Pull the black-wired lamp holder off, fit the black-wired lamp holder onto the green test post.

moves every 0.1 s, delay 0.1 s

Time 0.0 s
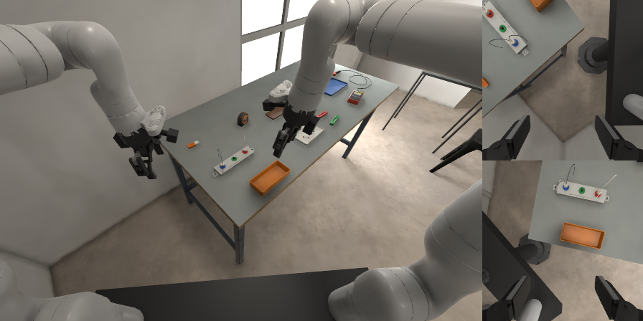C549 R534605352488599504558503581085e582519281 L440612340506600503504502400085e413518264

hold
R494503505500502500500
R484507512500504499500
R473512519499507499500
R465516524499510499488
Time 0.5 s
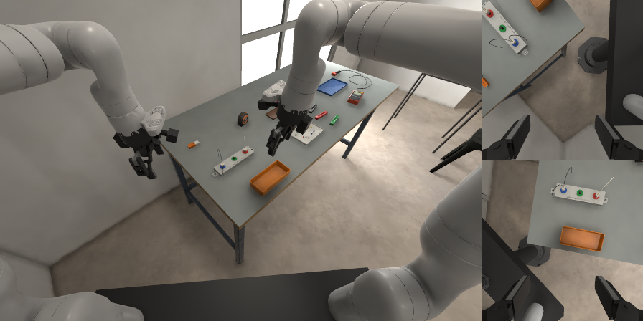C549 R527608357489599504563503578085e580520289 L440612340506600503504502400085e413518264

R461519528498513498500
R460520529498514498482
R461522529499515498500
R461523528499516498481
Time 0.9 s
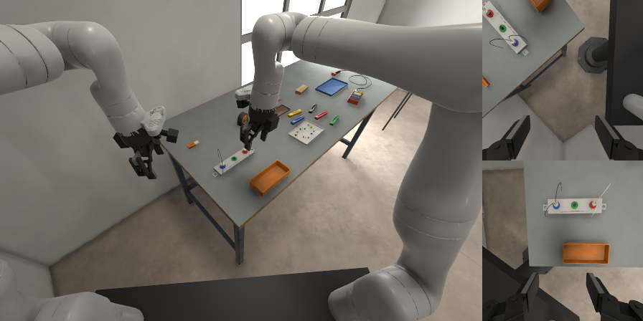C549 R510617370493600503578504562060e567529309 L440612340506600503504502400085e413518264

R461524528499516498500
R462525528499516498482
R463528526499515498500
R465532525500514498500
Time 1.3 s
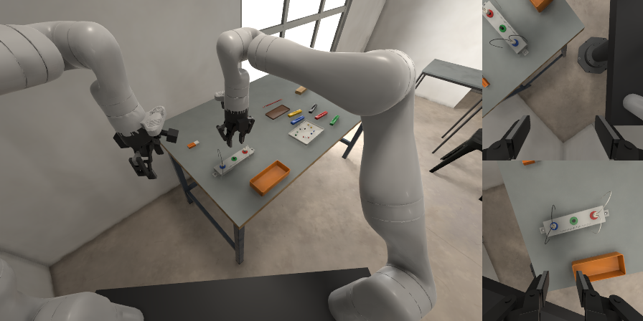C549 R493628382497600501591502541034e549544325 L440612340506600503504503400085e413518264

R469535523500513498500
R474537520499512498500
R482535514500509499500
R490529507
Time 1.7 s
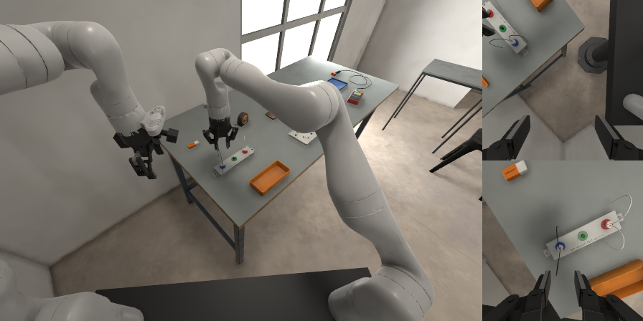C549 R481644390501600499597499524034e535560334 L440612340506600503504502400085e413518264

R496516503501502501500
R500507501
hold
hold
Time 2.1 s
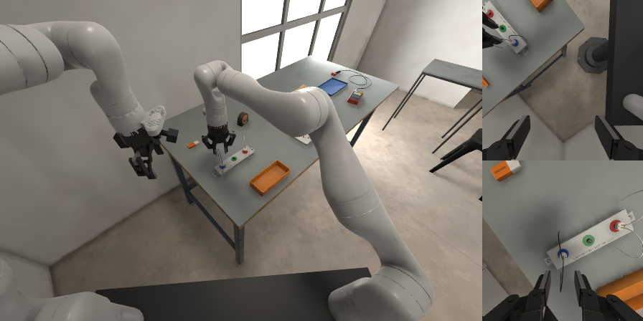C549 R480649391500600500598500522034e535561335 L440612340506600503504502400085e413518264

R500499500
hold
R500502500
R500512500
R501523500
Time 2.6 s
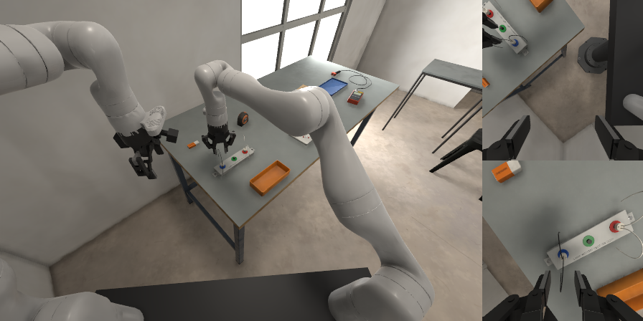C549 R480649391500600500598500522034e535561335 L440612340506600503504502400085e413518264

R502532500
R501531500500501500500
R500526499
R500520500
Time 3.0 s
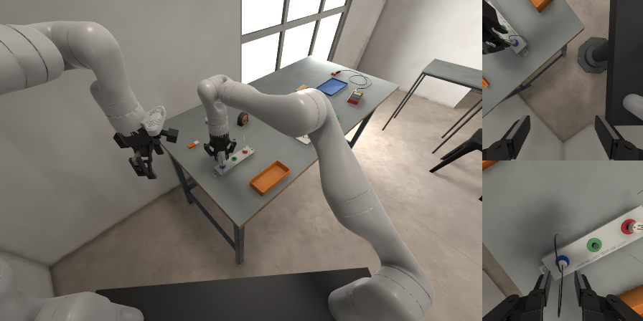C549 R481662391500600500598500521034e534565337 L440612340506600503504502400085e413518264

R500514500
R501510500
hold
hold
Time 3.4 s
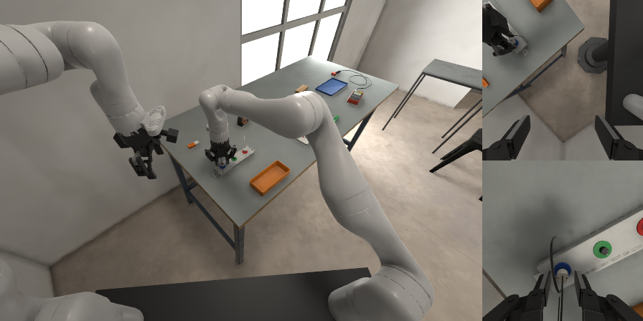C549 R481668391500600500598500521034e534566338 L440612340506600503504502400085e413518264

R499499500500500500466
hold
hold
hold
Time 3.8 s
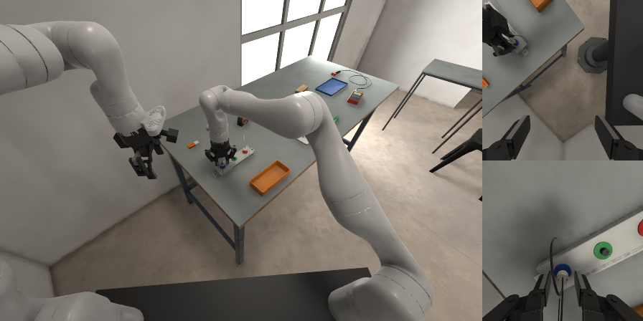C549 R481668391500600500598500521034e534566338 L440612340506600503504502400085e413518264

hold
hold
hold
R500500500
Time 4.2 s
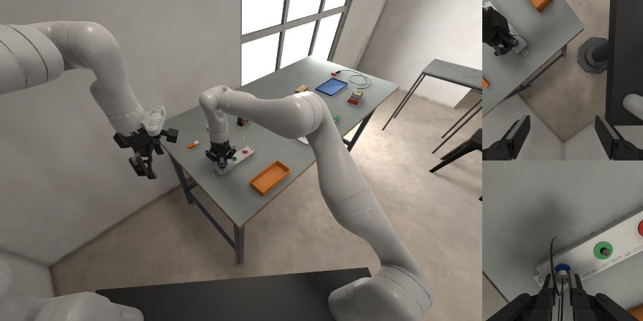C549 R481668391500600500598500521016e534566338 L440612340506600503504502400085e413518264

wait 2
R500496500
R500491500
R500485501
R502481503
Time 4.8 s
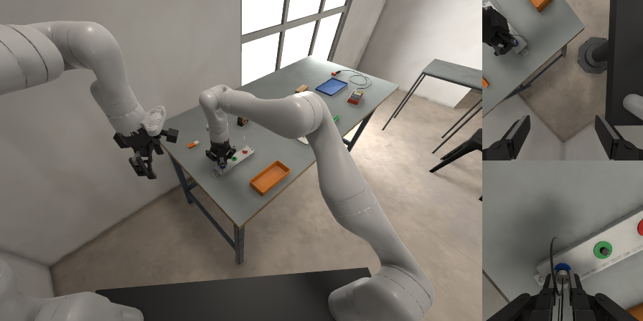C549 R481667391500600500598500521015e534565337 L440612340506600503504502400085e413518264

R512486510
R522495519
R528499525
R526504523
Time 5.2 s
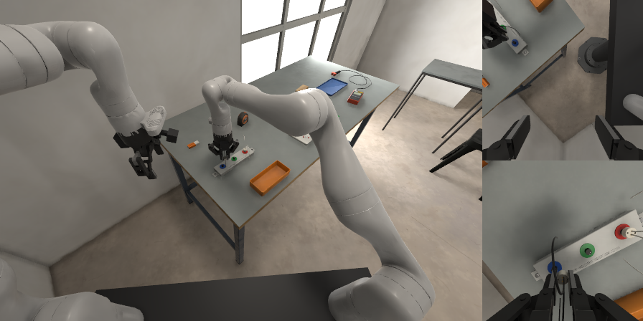C549 R487661397500600500598500521015e539565340 L440612340506600503504502400085e413518264

R517510515
R509512508
R502508502
R501503501
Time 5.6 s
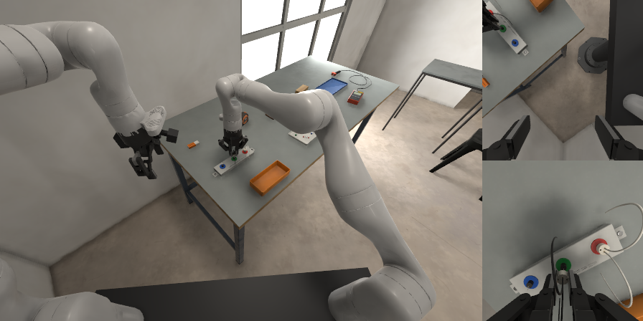C549 R494665403500600500598500521015e541567343 L440612340506600503504502400085e413518264

hold
R500500500
hold
R500502500
R500503499
R500504499
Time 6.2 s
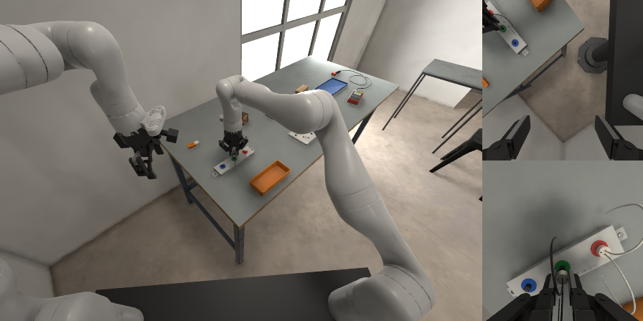C549 R494665403500600500598500521015e541567343 L440612340506600503504502400085e413518264

R500503500
R500503500
R500504500
R500505500
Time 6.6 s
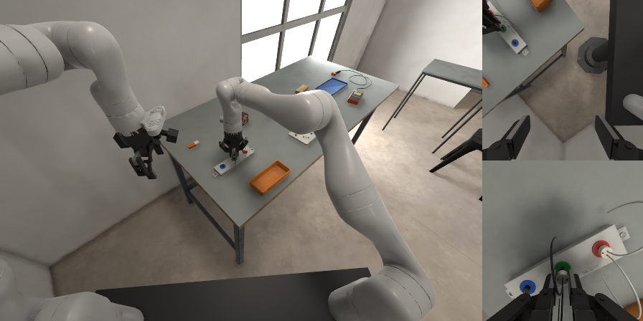C549 R494666403500600500598500521015e541567343 L440612340506600503504502400085e413518264

R501506499
R501508499
R501510498
R501511498
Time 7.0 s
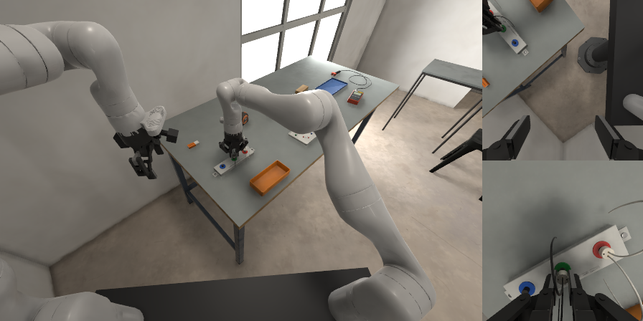C549 R494667403500600500598500521015e541567343 L440612340506600503504502400085e413518264

R501512498
hold
hold
R501506499
R500503500
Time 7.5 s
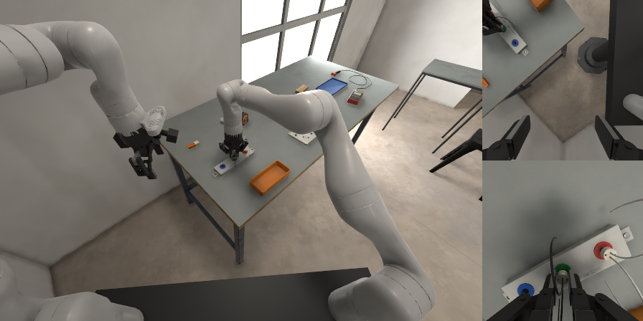C549 R494668403500600500598500521015e541567343 L440612340506600503504502400085e413518264

R500501500
R500499501
hold
hold
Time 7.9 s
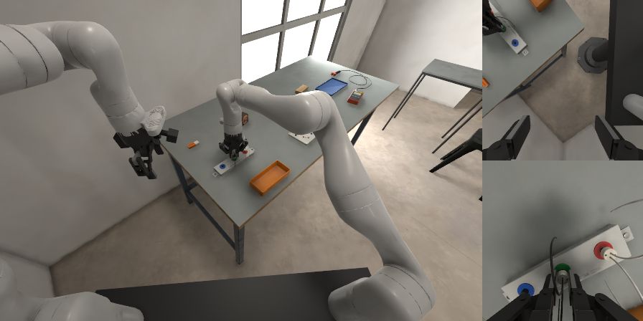C549 R494668403500600500598500521015e541568343 L440612340506600503504502400085e413518264

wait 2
R500499501501500500519
hold
R500499501500500500500
hold
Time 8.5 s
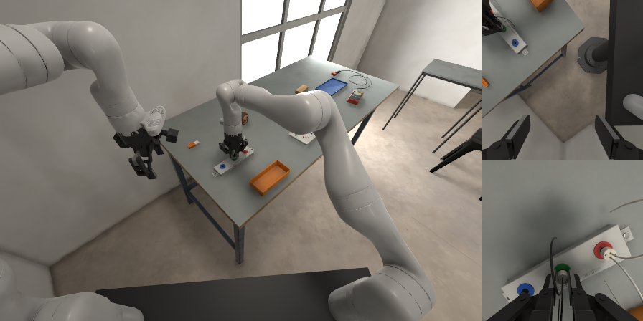C549 R494668403500600500598500521025e541568343 L440612340506600503504502400085e413518264

hold
hold
R500494499
R500483499
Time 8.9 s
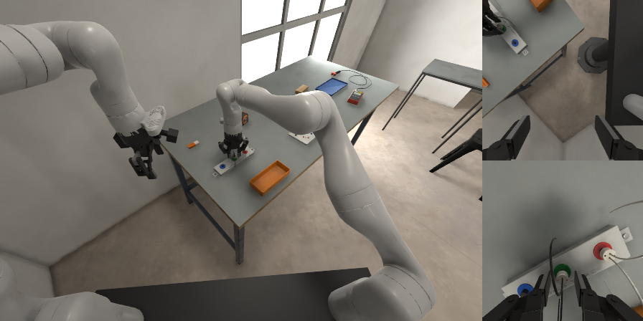C549 R494667403500600500598500521035e541568343 L440612340506600503504502400085e413518264

R499469501501500501540
R499459501502500501540
R502456498505500501540
R504456494510500502540e516459473
